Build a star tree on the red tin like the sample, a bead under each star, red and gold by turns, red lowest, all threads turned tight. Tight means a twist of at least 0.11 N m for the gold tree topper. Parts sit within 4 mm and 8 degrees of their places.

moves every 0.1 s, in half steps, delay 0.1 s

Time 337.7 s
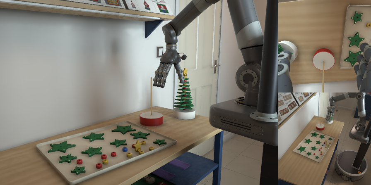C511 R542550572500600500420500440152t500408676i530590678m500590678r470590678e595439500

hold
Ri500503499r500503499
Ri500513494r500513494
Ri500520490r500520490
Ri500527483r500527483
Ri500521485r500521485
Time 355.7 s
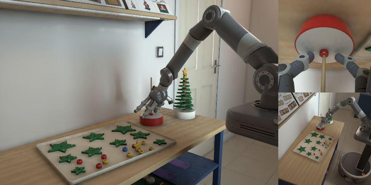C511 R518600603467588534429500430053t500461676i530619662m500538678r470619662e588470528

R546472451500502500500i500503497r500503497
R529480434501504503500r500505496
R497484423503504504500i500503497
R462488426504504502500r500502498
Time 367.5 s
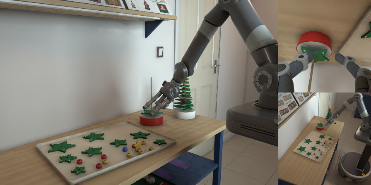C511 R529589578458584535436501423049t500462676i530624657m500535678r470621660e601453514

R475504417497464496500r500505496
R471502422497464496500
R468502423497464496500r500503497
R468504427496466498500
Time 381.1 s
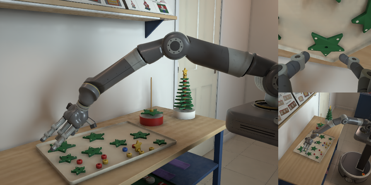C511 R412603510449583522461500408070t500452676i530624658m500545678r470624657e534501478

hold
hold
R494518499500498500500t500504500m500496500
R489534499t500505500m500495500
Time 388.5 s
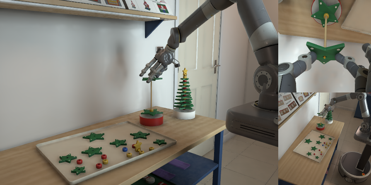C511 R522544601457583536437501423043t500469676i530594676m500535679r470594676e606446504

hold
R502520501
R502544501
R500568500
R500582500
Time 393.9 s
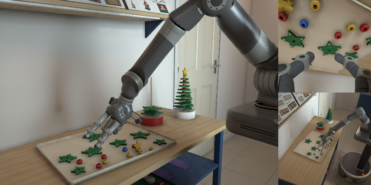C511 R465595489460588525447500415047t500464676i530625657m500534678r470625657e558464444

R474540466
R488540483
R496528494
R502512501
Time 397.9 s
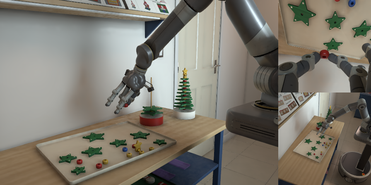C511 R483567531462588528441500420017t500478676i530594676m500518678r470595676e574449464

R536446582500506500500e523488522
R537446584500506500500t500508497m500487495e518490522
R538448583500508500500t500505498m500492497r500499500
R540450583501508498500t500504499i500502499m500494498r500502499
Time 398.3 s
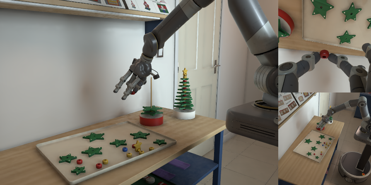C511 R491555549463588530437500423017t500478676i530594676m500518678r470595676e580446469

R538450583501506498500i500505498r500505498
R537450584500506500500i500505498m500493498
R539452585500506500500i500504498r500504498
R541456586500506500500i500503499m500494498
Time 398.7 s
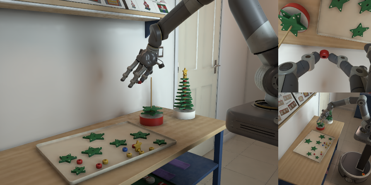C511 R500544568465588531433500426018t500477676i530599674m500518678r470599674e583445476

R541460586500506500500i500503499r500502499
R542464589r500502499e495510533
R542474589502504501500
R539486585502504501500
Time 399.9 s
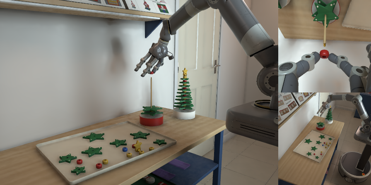C511 R518537604467588533429500429018t500477676i530602673m500518678r470602673e582451495

R500514500
R500526500
R500526500
R500518500
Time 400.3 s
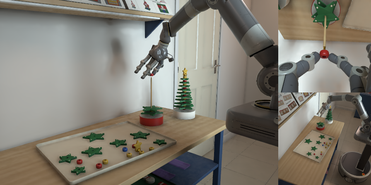C511 R517541604467588533429500430018t500477676i530602673m500518678r470602673e581451495

R500514500
R500514500
R500516500
R503518499
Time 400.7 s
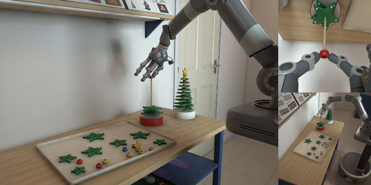C511 R517544604467588533429500430018t500477676i530602673m500518678r470602673e581452496

R502532501e489508504
R500548500e485512508
R500568500m500493498e486516515
R503580499i500499500m500494498r500499500e485520522
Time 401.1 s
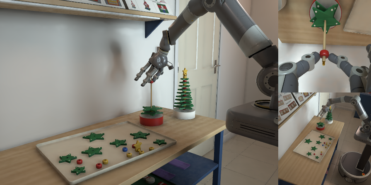C511 R517553604467588533429500430018t500477676i530602673m500518678r470602673e579454497

R500588500t500505498m500492497r500499501
R500590500t500506498i500497501m500491497r500497502
R501588498t500507497i500496502m500489496r500496502
R501584498t500508497i500495502m500488495r500496502
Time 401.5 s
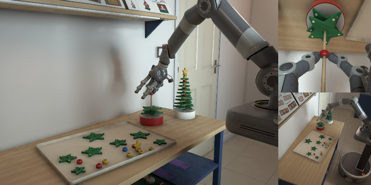C511 R517572604467588533429500430017t500477676i530600674m500518678r470600674e575459503

R501574498t500509497i500496502m500486495r500496501
R501560498r500497501
R501544498e491518518
R501530498i500499501
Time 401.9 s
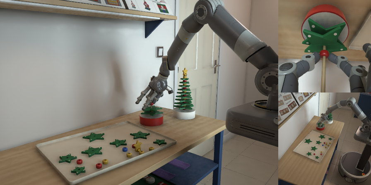C511 R517587604467588533429500430017t500478675i530596676m500518678r470595676e574464510

R501516498
hold
hold
Rt500507498m500489496
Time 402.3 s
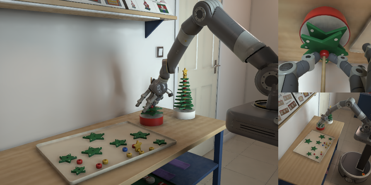C511 R517590604467588533429500430017t500478675i530595677m500518678r470595676e573466512

R500500500t500502499m500496499
Rt500499500m500501500
Rt500498500m500502500
Rt500497500m500503500
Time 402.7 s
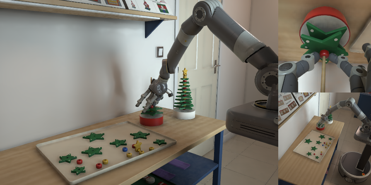C511 R517590604467588533429500430019t500476676i530595677m500520678r470595676e573466512

Rt500496500m500504500
Rt500487500i500515492m500512500r500514493
Rt500487500i500517491r500517491
Rt500491500i500516490m500508500r500516490
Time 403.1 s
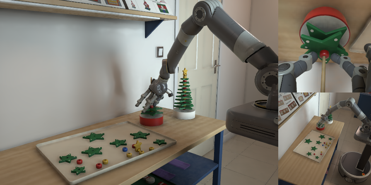C511 R518590604467588533429500430035t500469676i530603673m500527678r470602673e573466512

Rt500498500i500512491r500516489
R504490495t500494500i500510492m500508500r500513491
R511472490500498500500t500491500i500510492m500511500r500509493
R526462473500496500500i500507494
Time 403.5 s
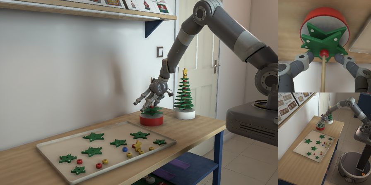C511 R518589603467588533429500429051t500461676i530619662m500536678r470622659e573466512

R547470452500490500500r500502498
R532482433502484501500r500502498
R489494421501482503500i500501499
R445504420499478502500m500501500r500503497
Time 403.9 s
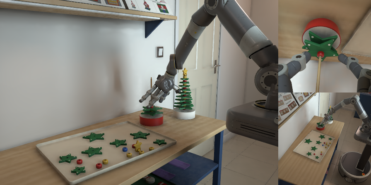C511 R524583592463587532436500423064t500455676i530624657m500543678r470622659e583456507

R423508430500474500500
R418508441501472503500
R415508446501472503500e495514520
R413508450501470503500r500504496e495518529
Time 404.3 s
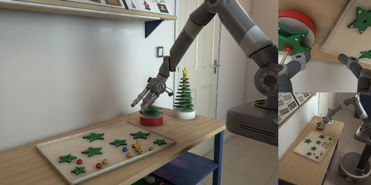C511 R507585576457587524452501412065t500455676i530624657m500543678r470622659e583455505

R409508450500468504500e491522529
R411510451500470504500e485528531
R410510452500470504500e483532532
R409510454500470504500
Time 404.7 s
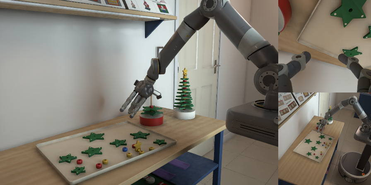C511 R487587565451586514474501404065t500455676i530624657m500543678r470622659e580460511

R409512454500470504500
R407514453499472506500
R411516455499474506500
R412520456500476504500
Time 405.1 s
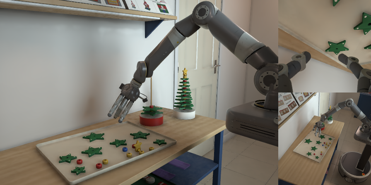C511 R466590555446584502496500400065t500455676i530624657m500543678r470622659e573469516

R412524456501480503500
R422532458501484503500
R440538467500488504500
R462540482498494504500e480548519
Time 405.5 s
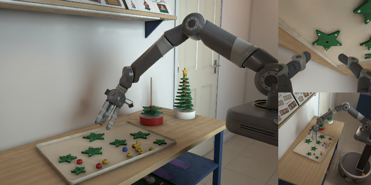C511 R448596545445584494511500401065t500455676i530624657m500543678r470622659e562481517

R484540492499498502500e492538521
R496530498e498522514
Re501508507
hold
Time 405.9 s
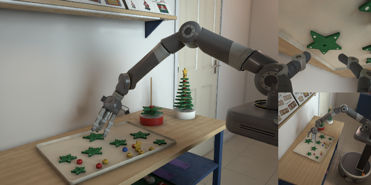C511 R444603544445583493513500401065t500455676i530624657m500543678r470622659e559489520

hold
hold
R501518503t500505500m500495500r500502498
R501534503
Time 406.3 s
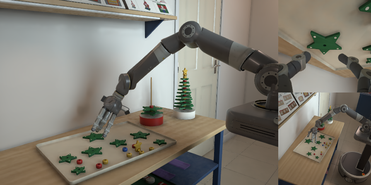C511 R444603544444583493512500401065t500455676i530624657m500543678r470622659e559489520

R502540501t500505500m500495500
R500530500t500505500m500495500r500503497
R500522500t500505500m500495500
R500514500t500505500m500495500
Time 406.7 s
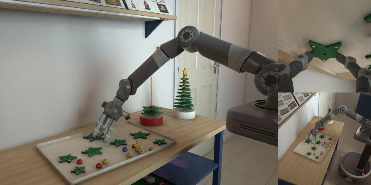C511 R445611544445583493512500401053t500461676i530624657m500537678r470621661e558494522

R500510500t500505500m500495500r500504496
R500506500t500505500m500495500
Rt500505500m500499500
Rt500505500
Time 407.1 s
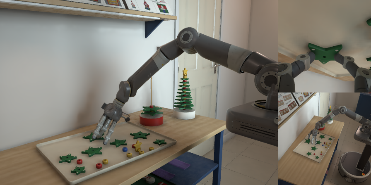C511 R445613544444583493512500401044t500466676i530624657m500533678r470620661e557496523

Rt500505500
Rt500505500
Rt500505500
Rt500505500
Rt500504499i500499501m500492498r500504496
Rt500513495i500495505m500477493r500501499
Rt500522491i500493506m500464487r500498502
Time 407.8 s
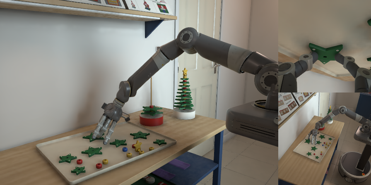C511 R445613544444583493512500401039t500472676i530624657m500534678r470619662e557496523

Rt500525490i500493506m500460484r500495504
Ri500492506r500494505
Ri500492506r500493505
R501500498i500492506
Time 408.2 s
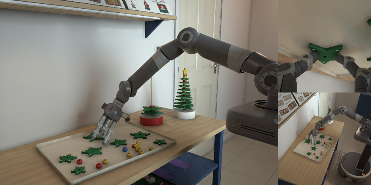C511 R445613544444583493512500401039t500472676i530615665m500534678r470614666e557496523

R501486498i500492505r500497502
R502466501t500523491i500492505m500464486
R510442507t500519493m500469489r500501499
R520426514500502500500t500513495i500493504m500477493r500500499
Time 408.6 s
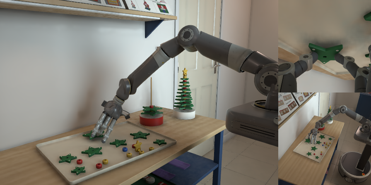C511 R445608544444583493512500401039t500472676i530605672m500534678r470606672e558493522

R533418523500508500500t500514495
R543416531500512500500t500516494m500473491r500504498
R549418537500516500500t500519493m500469489e539430474
R553422538499520497500t500521492m500466488e536432466
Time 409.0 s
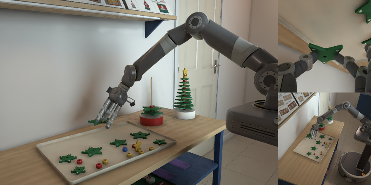C511 R453590550444583497505500400039t500472676i530600675m500534678r470602674e566480520

R553422537499524497500t500524490m500462485e539434465
R556424540500528500500t500525490m500460484r500503498e539438461
R556426540500528500500
R556428540500530500500
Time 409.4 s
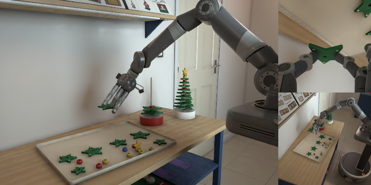C511 R465573559444583508486500401039t500472676i530599675m500534678r470605672e575465512

R557428543501530498500
R559430544499530497500
R560430542499532497500
R560432542501532498500
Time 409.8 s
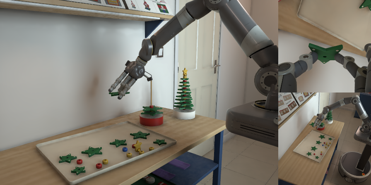C511 R478558568448583520463500407039t500472676i530599675m500534678r470605672e582454502

R559432544500532500500
R560434546500532500500
R563436548501530498500
R564438546501528498500
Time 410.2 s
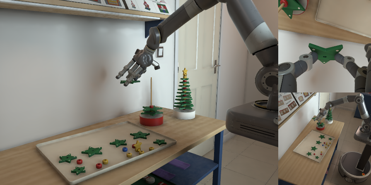C511 R492543578454583532442499418039t500472676i530599675m500534678r470605672e588447493

R567444550501526498500
R570450553501524498500
R570466553500522500500e513492491
R571482552500518500500
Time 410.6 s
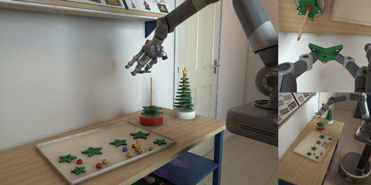C511 R507531589461583541428500431039t500472676i530599675m500534678r470605672e594444489

R561498545501512498500
R550506539501508498500
R533512524
R518514513
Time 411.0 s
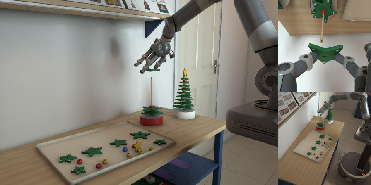C511 R520531599465583544422500437039t500472676i530599675m500534678r470605672e596443490

R508510506
hold
hold
hold
R501512498
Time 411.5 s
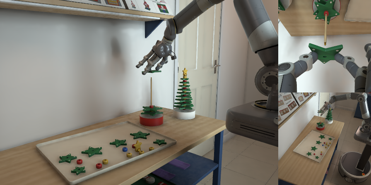C511 R521533600465583544422500437039t500472676i530599675m500534678r470605672e596444491

R501524498
R501530498
R503530499
R502522501
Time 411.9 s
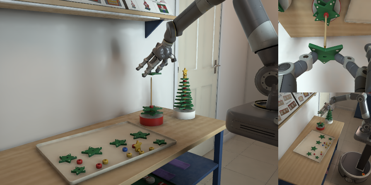C511 R522537599465583544422500437039t500472676i530599675m500534678r470605672e596444491

R500516500
R500514500t500523491i500499500m500464486
R500514500t500517494i500498501m500472491r500501499
R500514500t500511496i500497501m500481494
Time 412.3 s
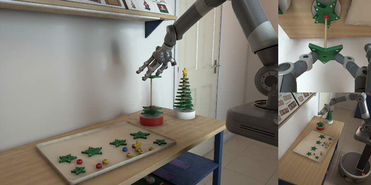C511 R522541599465583544422500437039t500472676i530599675m500534678r470605672e595445493

R499512497
R499508497r500505497
Ri500498500m500481495
R502500501
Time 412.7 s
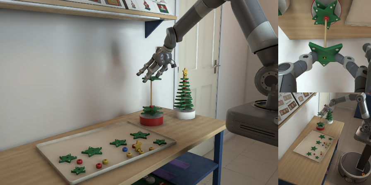C511 R521544599465583544422500437039t500471676i530596676m500534678r470602674e594445493

hold
hold
hold
R500498500
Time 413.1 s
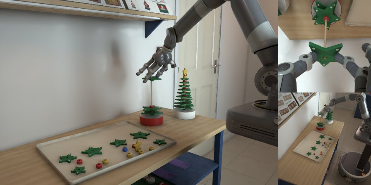C511 R522544599465583544422500437039t500472676i530594676m500534678r470607671e594445494

R500502500
R500506500
R500512500
R500514500
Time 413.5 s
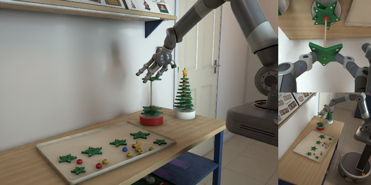C511 R521545600465583544422500437039t500472676i530594676m500534678r470607671e594445494

R500520500
R503526499
R502536501
R500546500t500513496i500501500m500479494
